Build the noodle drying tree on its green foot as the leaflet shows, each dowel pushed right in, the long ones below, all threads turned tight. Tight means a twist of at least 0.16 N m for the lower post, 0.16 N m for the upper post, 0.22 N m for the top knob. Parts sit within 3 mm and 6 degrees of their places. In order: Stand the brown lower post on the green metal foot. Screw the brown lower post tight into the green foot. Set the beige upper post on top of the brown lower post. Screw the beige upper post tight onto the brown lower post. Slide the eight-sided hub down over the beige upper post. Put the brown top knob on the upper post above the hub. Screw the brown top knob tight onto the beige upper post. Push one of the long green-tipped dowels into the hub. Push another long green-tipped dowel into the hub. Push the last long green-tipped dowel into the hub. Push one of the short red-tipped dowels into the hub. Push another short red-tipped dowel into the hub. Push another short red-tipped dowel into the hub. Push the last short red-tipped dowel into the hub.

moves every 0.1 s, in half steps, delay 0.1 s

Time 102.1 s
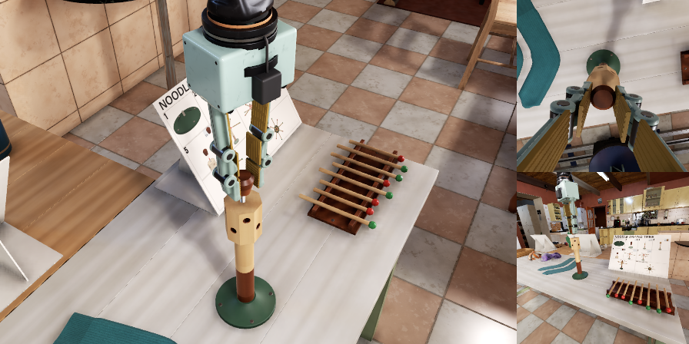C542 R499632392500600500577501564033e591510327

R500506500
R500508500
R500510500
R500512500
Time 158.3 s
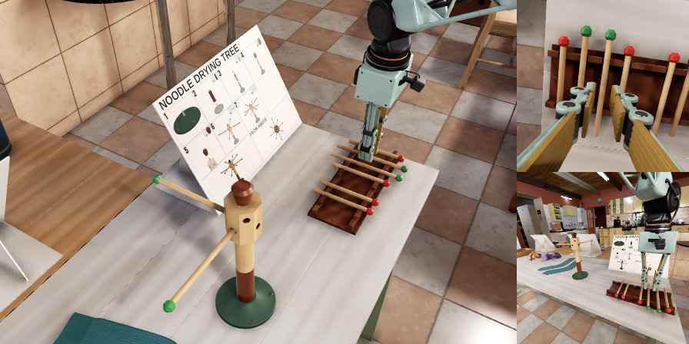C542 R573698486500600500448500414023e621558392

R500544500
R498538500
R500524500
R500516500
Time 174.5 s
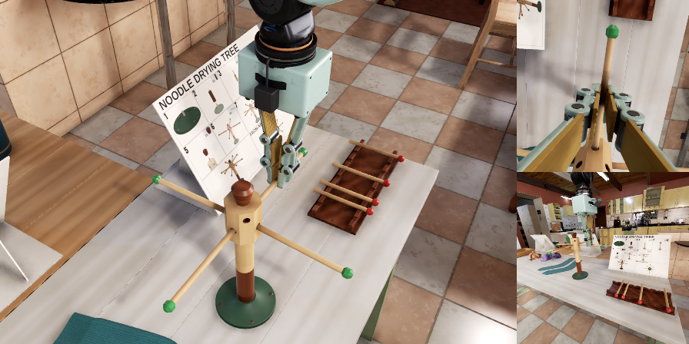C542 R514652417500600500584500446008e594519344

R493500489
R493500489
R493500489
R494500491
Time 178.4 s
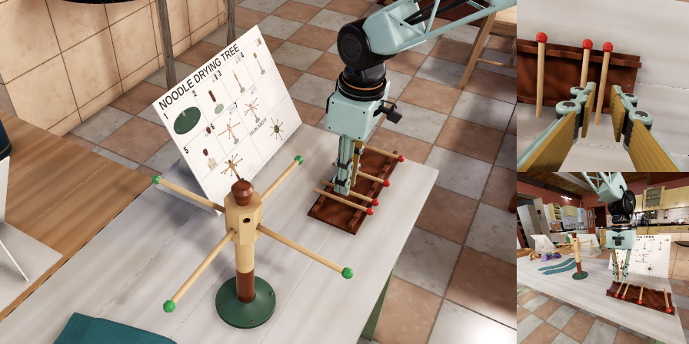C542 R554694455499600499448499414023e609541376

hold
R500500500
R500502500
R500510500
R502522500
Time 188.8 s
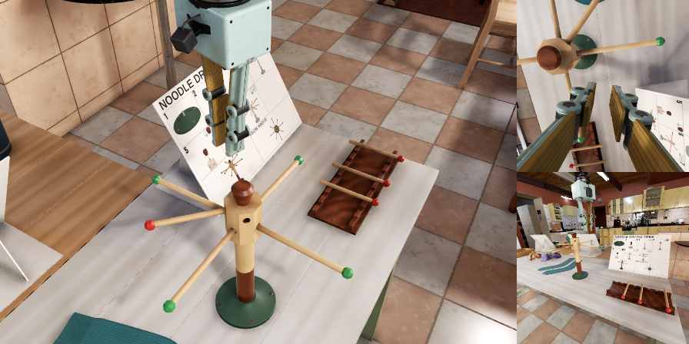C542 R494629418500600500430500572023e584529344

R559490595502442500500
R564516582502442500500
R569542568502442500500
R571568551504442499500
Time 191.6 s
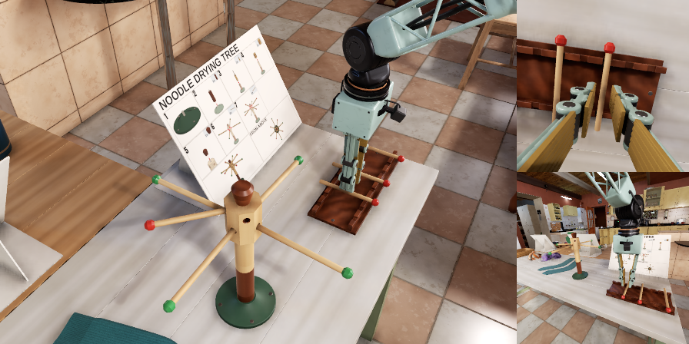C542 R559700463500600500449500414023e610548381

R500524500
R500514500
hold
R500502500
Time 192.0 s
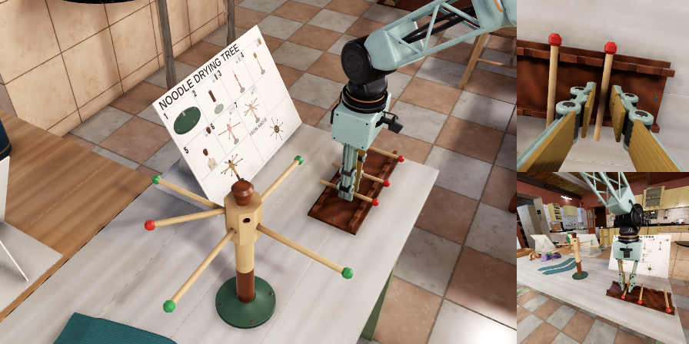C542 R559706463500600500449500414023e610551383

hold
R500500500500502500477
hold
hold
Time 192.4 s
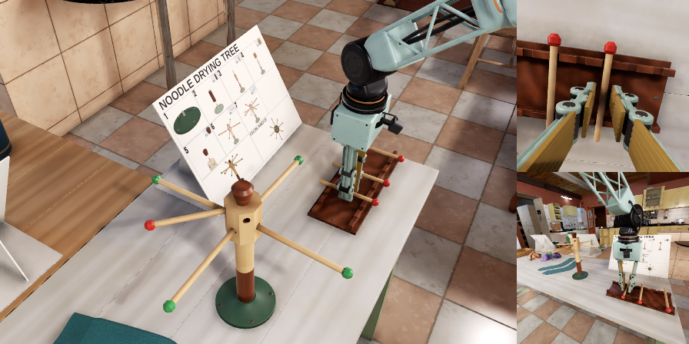C542 R559706463500600500448500415023e610551383

hold
hold
hold
hold
hold
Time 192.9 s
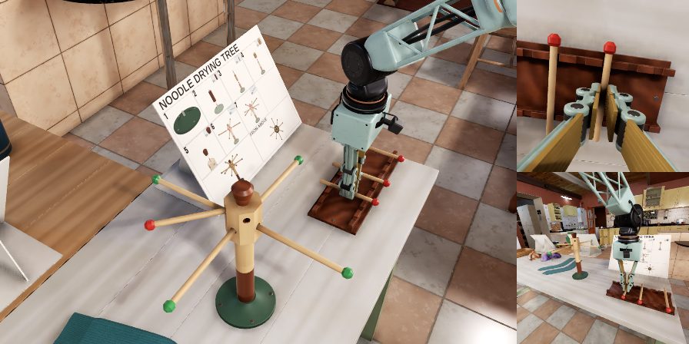C542 R559706463500600500448500415009e610551383

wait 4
R500500498
hold
hold
hold
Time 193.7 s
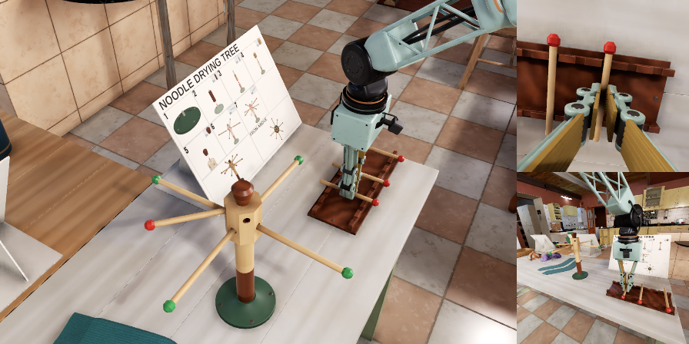C542 R559706463500600500448500415008e609551382

R499488496
R499474488
R497452470500506500500
R495440452500510500500
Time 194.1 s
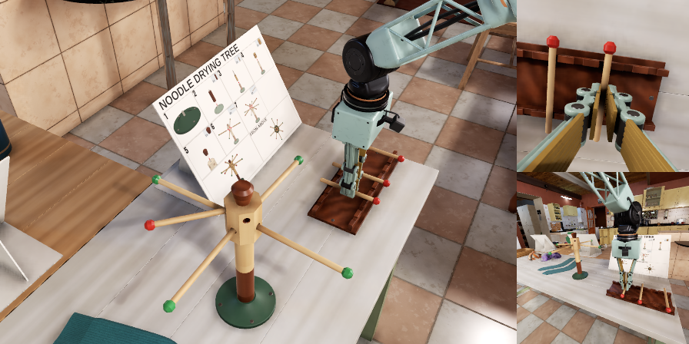C542 R559703461500600500448500415008e610549381

R492430428500514500500
R489424410498516499500
R489424398495518497500
R490426394495518497500
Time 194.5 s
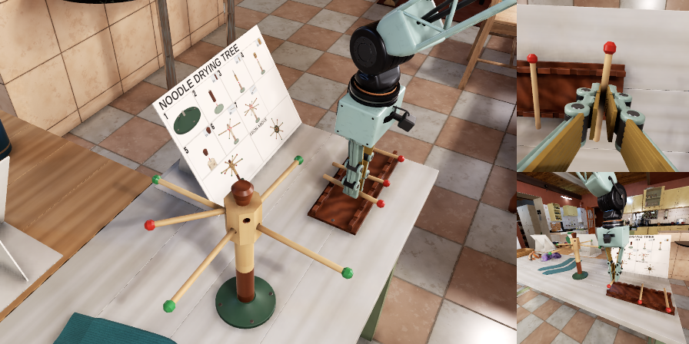C542 R557688445499600502439501421008e611531370

R490428394493520497500
R489424392493520497500
R488426394493520497500
R487428392495520497500
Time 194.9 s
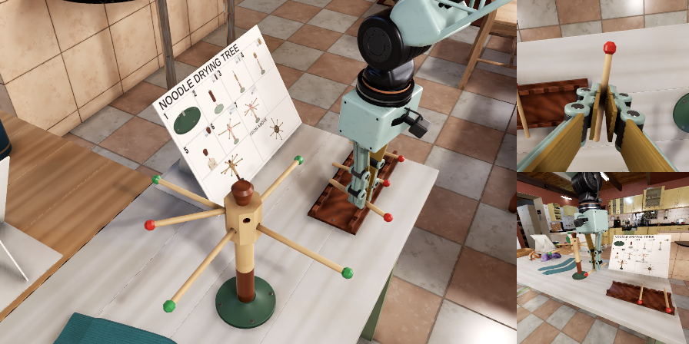C542 R555672422499600502428501431008e612512353

R490428394495520497500
R489426392494520499500
R487426392494520499500
R486428394493520497500
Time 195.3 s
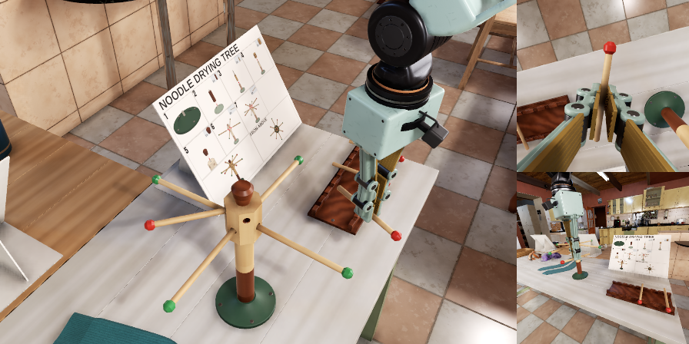C542 R553657400499600502418500443008e615497336

R477434399495520497500
R464444408495518497500
R443462421494518499500
R419478435494520499500
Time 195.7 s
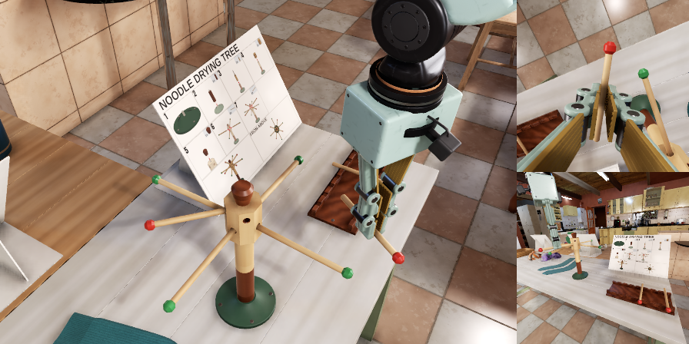C542 R547644379500600502411501455008e618486319

R398496448496520499500
R382506453496520501500
R378512460499520502500
R383512465499518502500
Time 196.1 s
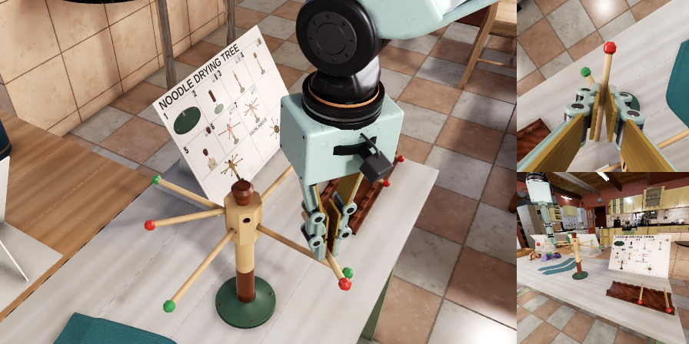C542 R522643367502600500404502471008e603492313

R400510476499514504500
R424512489499510506500
R452508499499506506500
R475506506
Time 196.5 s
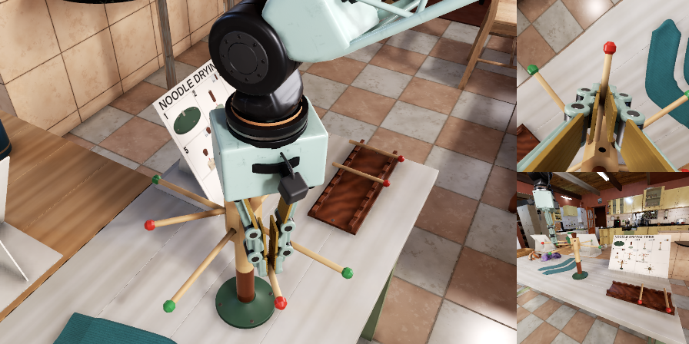C542 R507645364502600500402502478008e594499313

R489504505501502504500
hold
hold
hold
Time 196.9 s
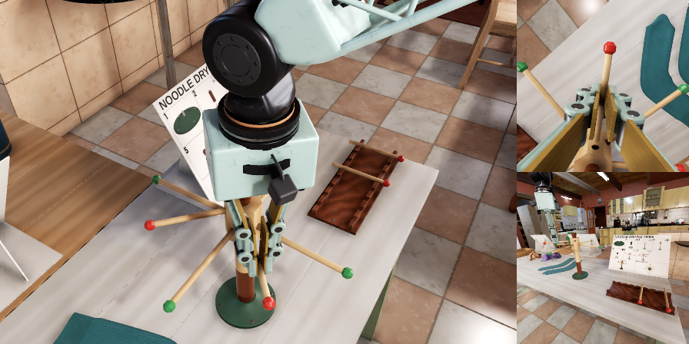C542 R505646364500600500402500479008e592500313

hold
R499500502
R497500507
R498500509
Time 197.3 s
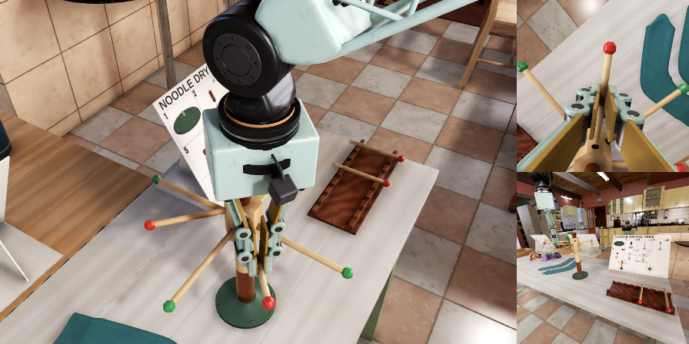C542 R504645365500600500402500479008e593500313

R498500511
R498500511
R499500513
R499500513
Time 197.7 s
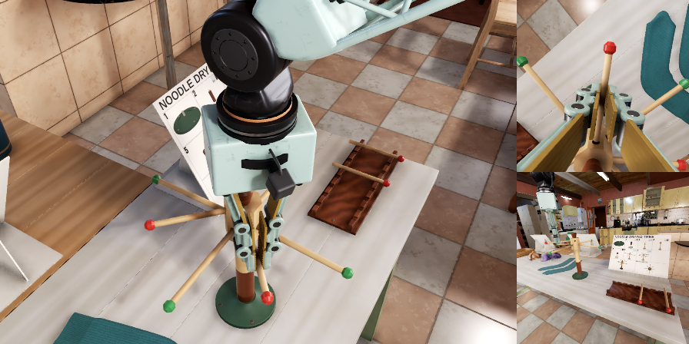C542 R504645367500600500402500479008e592501315

R497500513
R496500511
R496500511
R498500511
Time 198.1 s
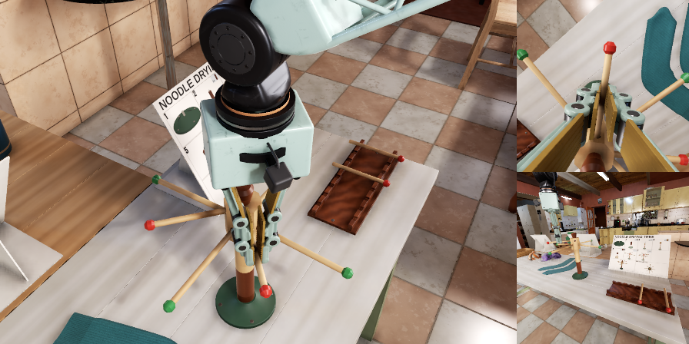C542 R504645369500600500402500479008e592502316

R497500513
R496500511
R496500511
R498500511
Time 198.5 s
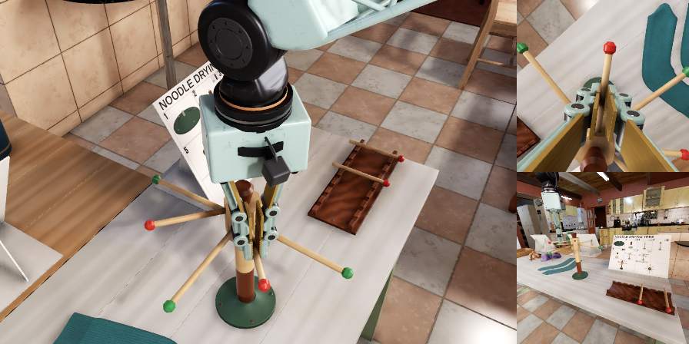C542 R503645372500600500402500479008e591503318

R500500508
R499500506
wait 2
R500500500
hold
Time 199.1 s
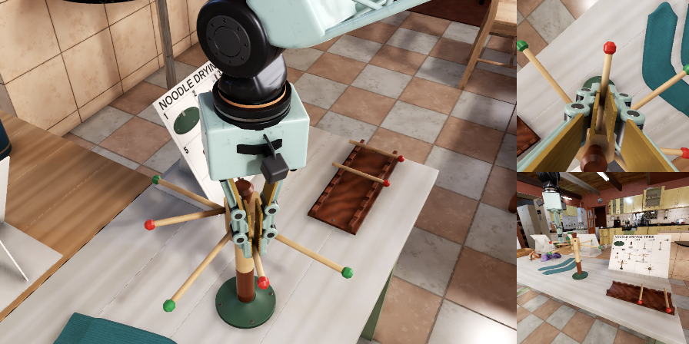C542 R503645373500600500402500479008e591504318

R500500502
hold
hold
hold
R500500500
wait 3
R500500500500500500518
hold
hold
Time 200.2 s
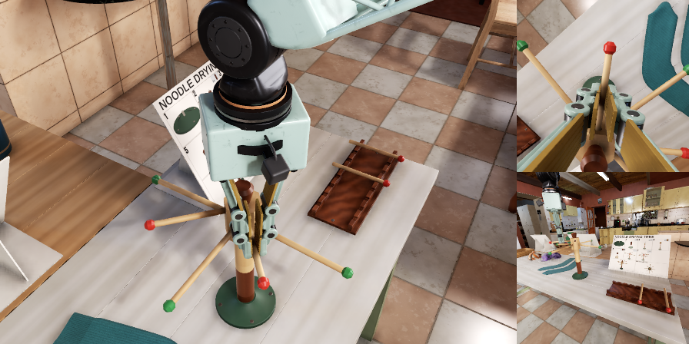C542 R503645372500600500402500479008e591504318

hold
hold
hold
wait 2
R500498502500498500500
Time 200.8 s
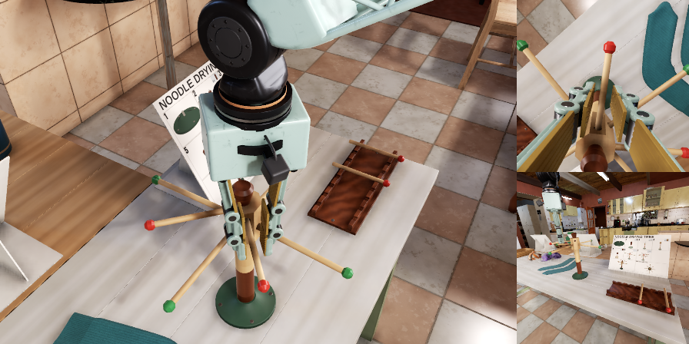C542 R503645372500600500402500479026e591504318

R505488505500496500500
R513478513500488500500
R531470528500472500500
R548472546500458500500
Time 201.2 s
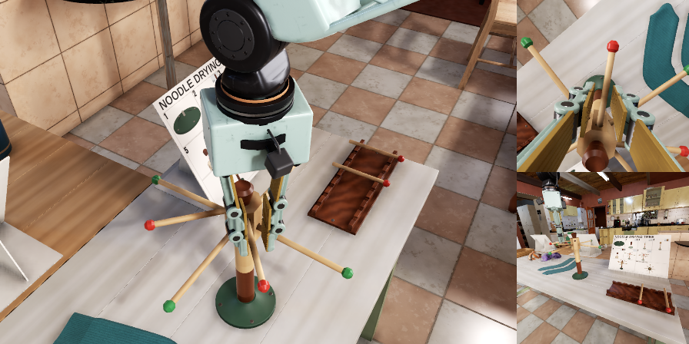C542 R504643374500600500403500475026e592503318

R563474561500444500500
R572478570500436500497
R577486577500436498500
R581496586500438498500
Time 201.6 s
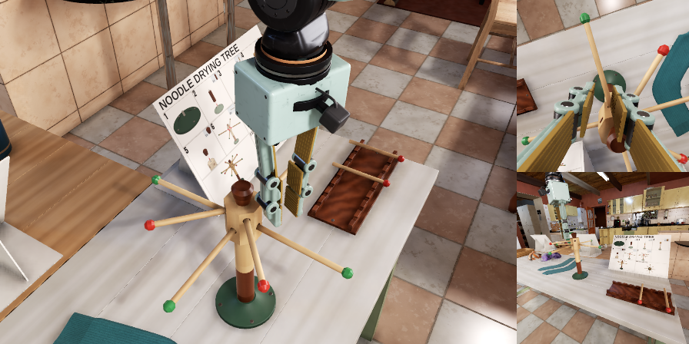C542 R516637385499600500420499441026e601498323

R578510591501450498500
R572526596501466498500
R559548597501484498500
R554564602
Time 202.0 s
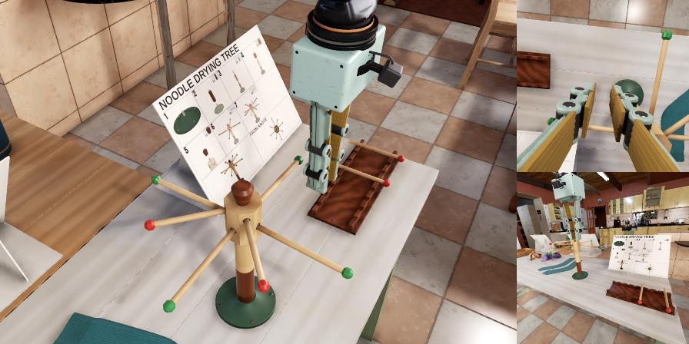C542 R534640407499600499448499415023e609501337

R551572603
R547572604
R546572602
R548572602
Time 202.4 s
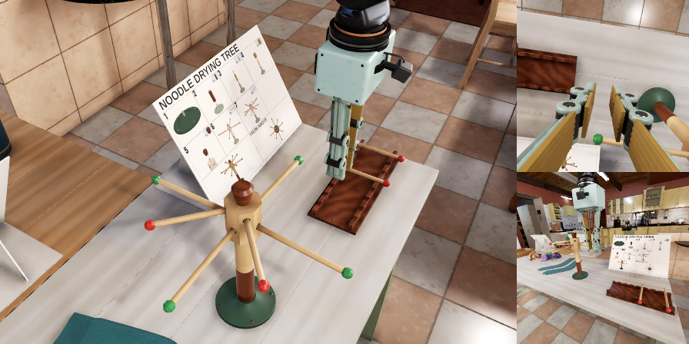C542 R543653425500600498449498414023e610510349

R549572604
R547574604
R547574604
R549574604
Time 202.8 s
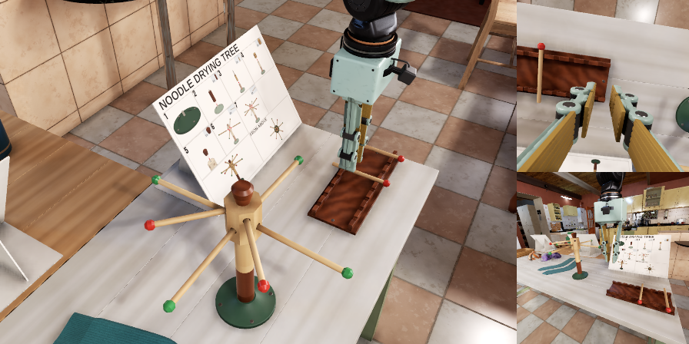C542 R554668447500600498449498414023e612524365

R548572602
R545574598
R538570584
R530562567506500501500
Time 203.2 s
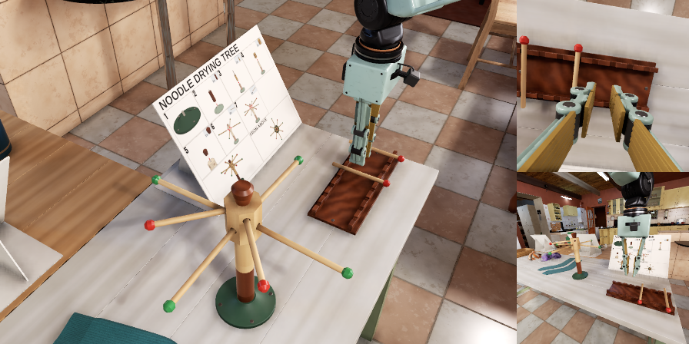C542 R564683468500600497449498414023e616542381

R516546543
R507532523
R502514508
R500506502
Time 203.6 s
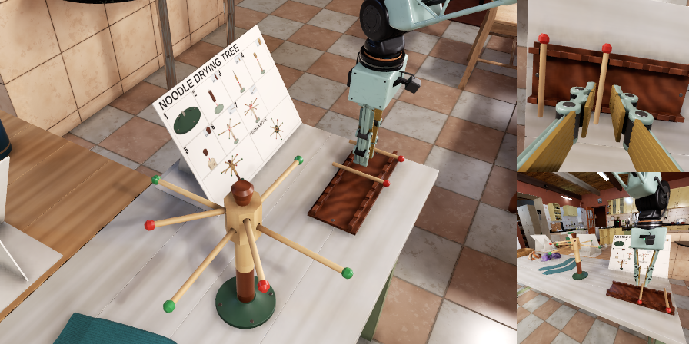C542 R569693479500600499449499414023e618553388

hold
hold
R498510500
R498520499
